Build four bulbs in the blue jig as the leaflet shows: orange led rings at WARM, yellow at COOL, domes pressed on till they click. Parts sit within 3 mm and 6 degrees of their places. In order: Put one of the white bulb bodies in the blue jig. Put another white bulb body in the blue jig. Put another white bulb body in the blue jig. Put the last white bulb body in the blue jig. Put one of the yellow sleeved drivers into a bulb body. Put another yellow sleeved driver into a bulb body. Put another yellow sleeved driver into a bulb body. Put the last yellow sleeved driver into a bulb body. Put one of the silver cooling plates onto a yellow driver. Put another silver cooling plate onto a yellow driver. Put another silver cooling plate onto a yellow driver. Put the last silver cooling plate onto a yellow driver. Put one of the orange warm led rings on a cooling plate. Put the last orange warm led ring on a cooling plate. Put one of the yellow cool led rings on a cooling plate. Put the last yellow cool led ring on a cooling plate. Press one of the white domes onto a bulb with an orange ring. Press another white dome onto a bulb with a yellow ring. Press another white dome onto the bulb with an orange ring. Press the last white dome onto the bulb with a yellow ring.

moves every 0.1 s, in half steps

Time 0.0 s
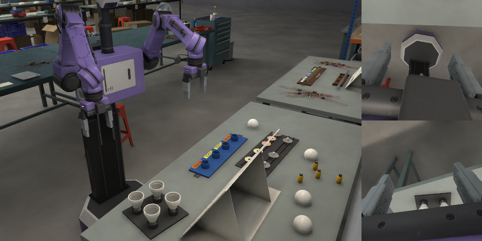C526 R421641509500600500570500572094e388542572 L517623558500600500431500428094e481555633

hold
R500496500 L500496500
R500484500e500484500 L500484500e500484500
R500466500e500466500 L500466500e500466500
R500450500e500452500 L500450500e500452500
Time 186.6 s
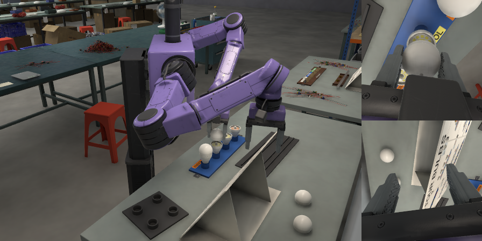C526 R560620438500600500404500526075e483595424 L541668544499600500404499526057e564557601

L500548500
L500538500e507526487
L500528502
L500522502
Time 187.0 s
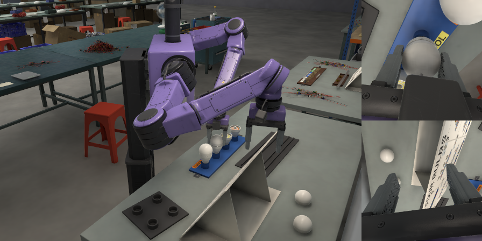C526 R561620438500600500404500526075e483595424 L541676543500600500404500526057e565562598

L498520502
L498526502
hold
L502520502
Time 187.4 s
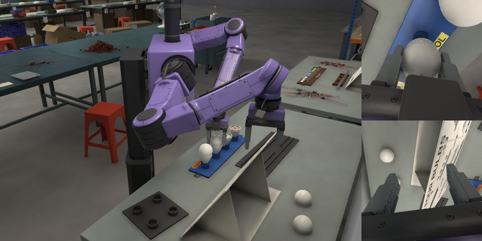C526 R560620438500600500404500526075e483595424 L541677543500600500403500526057e565562597

L502508502
L502496502
hold
L500494502
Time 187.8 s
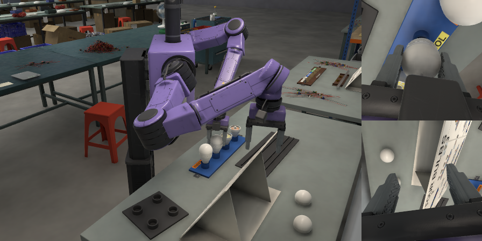C526 R561621438500600500404500526075e483595424 L541677543499600500404499526057e565562598

hold
hold
hold
hold
R518502502500498500500 L500500502500500500516
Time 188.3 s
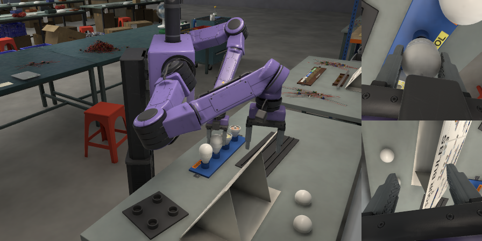C526 R561620438500600500404500526075e483595424 L541676544500600500404500526057e565562598

R540504504500494500500 L500498502
R572514508500488500500 L500484500
R593526514500484500500 L502468500
R604544522500482500500 L502450500e495472524
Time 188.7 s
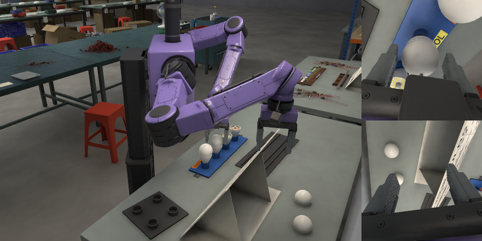C526 R571623439499600500402499520075e493591422 L541674544500600500403500526073e564560599

R602558532500480498500 L502436502500502500500e493466533
R588576542498478498500 L508418510500514500500e493460554
R576586548499478496500 L514404523500528500500e492456574
R565596552501476496500 L530400545500540500500e490460602
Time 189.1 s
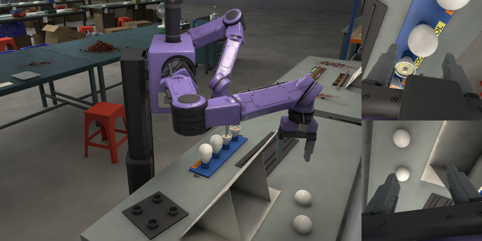C526 R588635445499600500400499508075e508584422 L542660545500600500406500533073e563553608

R561598555501476496500 L544406566500544500500e486470624
R558600558500474498500 L556422587502544500500e480486641
R557598560500474498500 L562436598502542500503
R557600560500474498500 L565452606502540500500
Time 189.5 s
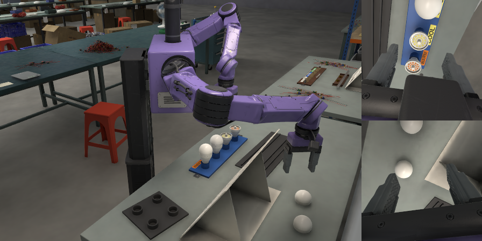C526 R597651454499600500400499494075e524579425 L550646556500600500416500555073e560549632

R558598558501474496500 L565460613502536500500
R556594556501474496500 L563472616502534500500e447530634
R553586553501474496500 L560480620502532500500e440542627
R542568543500478498500 L555492623502530500500
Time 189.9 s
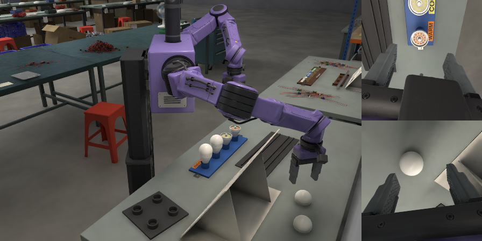C526 R609670465499600500403499476075e540580433 L563638579500600499433500574076e551554657

R531548530500484498500 L551500626502526500500
R517526518 L542508629502524500500
L533512631502522500500
L523516633502518498500e403568579
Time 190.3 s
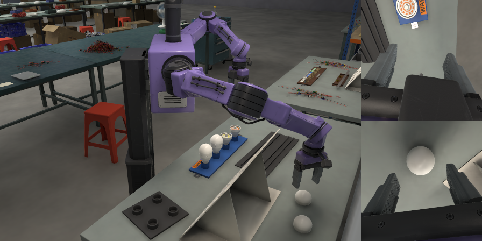C526 R613677469500600500405500469075e546582438 L571639601500600499445500584076e536563675

L514518635502516498500
L502516635502512500500
L494508635502510500500
L482496633502508500500
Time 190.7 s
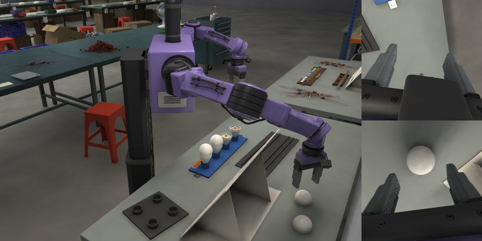C526 R613677469500600500405500469075e546582438 L573641623500600499452501588076e516576687

L475482630502506500500
L467466626
L462454621
L459442614504498501500
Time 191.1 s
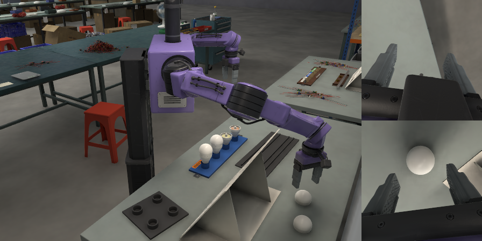C526 R613677469500600500405500469075e546582438 L568636648501600499455502589076e495592689

L458436610504496501500
L458430602504494503500
L459432592502492502500
L467442573502492502500
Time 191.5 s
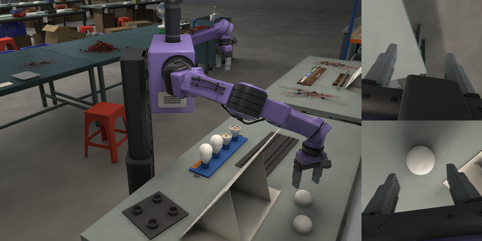C526 R613677469500600500405500469075e546582438 L561623667501600499452501588076e484598687

L475458552502494502500
L486478528502496502500
hold
hold
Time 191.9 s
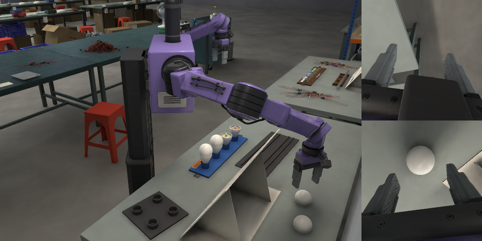C526 R613677469500600500405500469075e546582438 L558618673501600500450501586076e482597687

hold
R502514498
R504532499502500500500e509518506
R502556498e514530513
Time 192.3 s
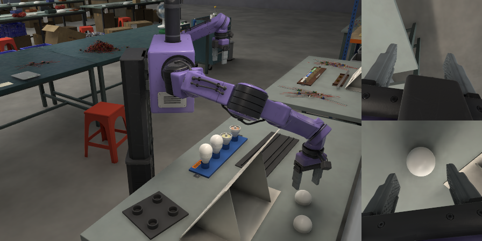C526 R613679469500600500405500469075e547584438 L557618674500600500449500586076e482597687

R502570498e515534515
R500570498e519536518
R500560500
R500544500
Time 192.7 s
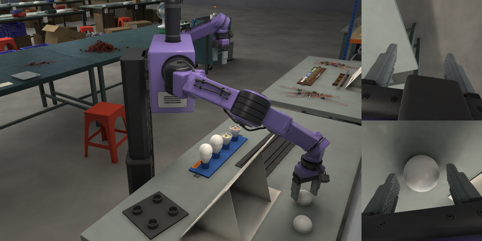C526 R614690469499600501405500469075e550590441 L558618673500600500449500586076e482597687

R500530500
hold
R500506500
hold
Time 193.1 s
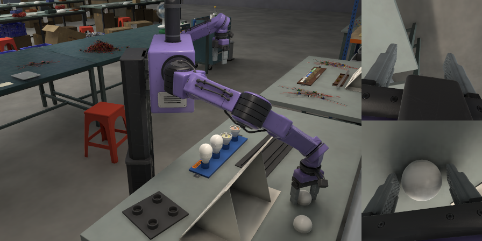C526 R614695469500600501405500469075e551591442 L558618673500600500449500586076e482597687

hold
R500500500500500500460
R500500500500500500460
R500500500500500500460
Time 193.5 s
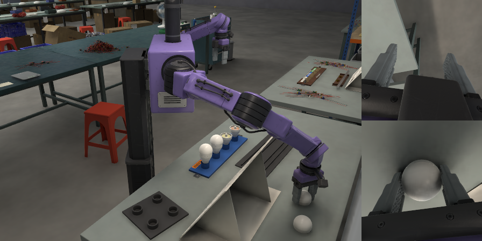C526 R614695469500600501405500469056e551591442 L558618673500600500449500586076e482597687

R500500500500500500490
R500500500500500500490
R500500500500500500490
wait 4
R500482500
R502462502
R507440514
R517430530
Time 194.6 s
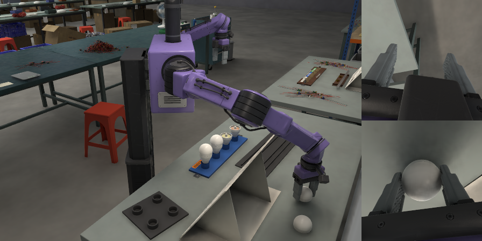C526 R614690470500600501405500469056e550589441 L558618673500600500449500586076e482597687

R527432558500502500500e519476518
R532442586e532478533
R526456605e542484547
R514466617e543486551
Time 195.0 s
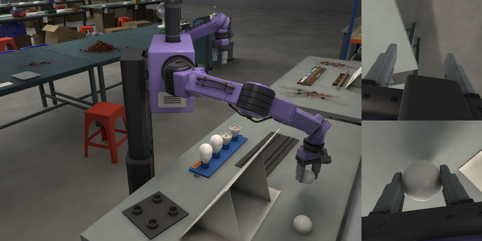C526 R619679483500600501405500470056e555584446 L558618673500600500449500586076e482597687

R495474619e535484548
R476478620e532484545 L498498500
R459480616500500500500e525480540
R447482612e523478539
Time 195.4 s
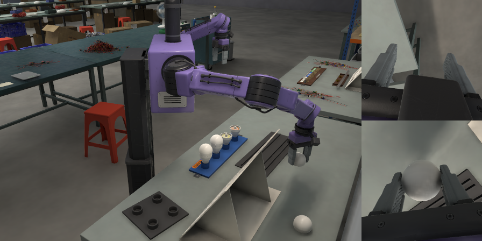C526 R617674505500600500404500470056e561581454 L558618673500600500449500586076e482597687

R440482608e521480539
R434484605e521480541
R431484603e519482540
R427484602e519480547
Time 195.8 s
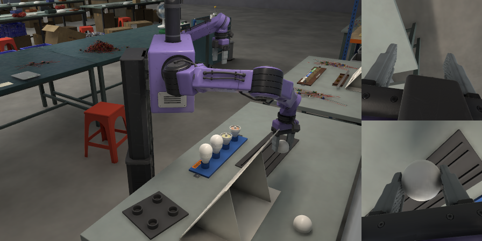C526 R605671524500600500404500470056e565577462 L558618674500600500449500586076e482597687

R425484599e520482553
R423484599e521482561
R423484599e519484567
R425486601e518486573
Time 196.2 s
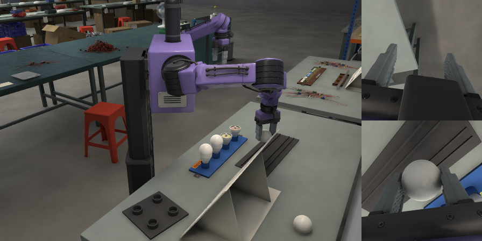C526 R592668542500600500404500471056e568574472 L557618673500600500449500586076e482597687

R427486602500498500500e516488583
R429486602e513490588
R432486605e509492591
R436486608502498500500e504496595
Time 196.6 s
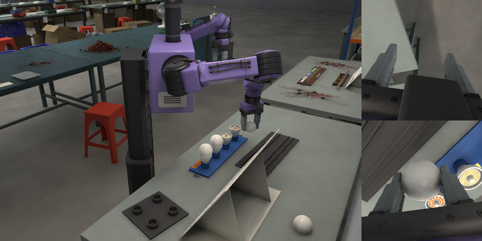C526 R579666561500600499405500470056e571571488 L557618673500600500449500586076e482597687

R443488605e500502596
R450488598e495504589
R462490578500498500500
R473494556
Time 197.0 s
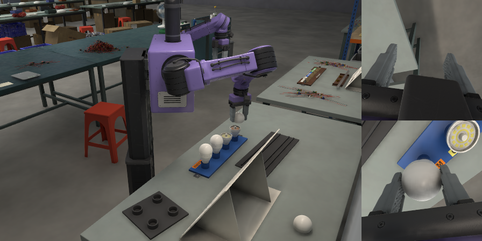C526 R570664579500600499405500469056e571572504 L557618674500600500449500586076e482597687

R486496530
hold
hold
hold
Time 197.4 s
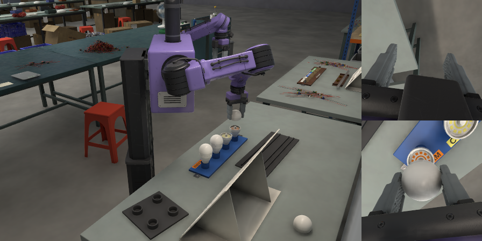C526 R568663583500600499405500468056e570572508 L557618674500600500449500586076e482597687

hold
R502518498
R503538496502500500500
R503552494e504532499
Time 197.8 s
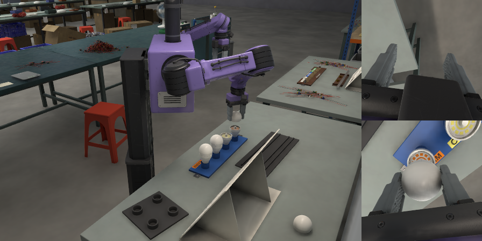C526 R569666583500600500405500468056e570573508 L557618674500600500449500586076e482597687

R503554496e504536503
R502546498e503534505
R500536500
R500526500
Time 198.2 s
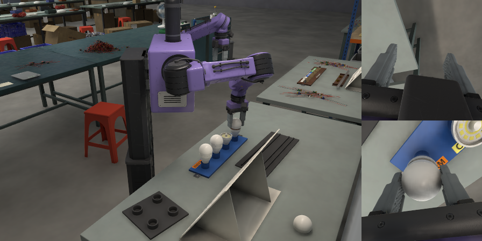C526 R569675583500600500405500468056e571579509 L558618673500600500449500586076e482597687

R500522500
R500520498
R500526498
hold
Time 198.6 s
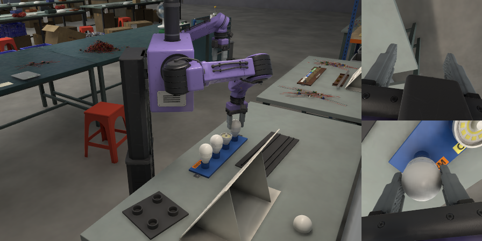C526 R569676583500600501405501468056e571580510 L557618673500600500449500586076e482597686

R501522496
R501510496
R501500496
R501498496
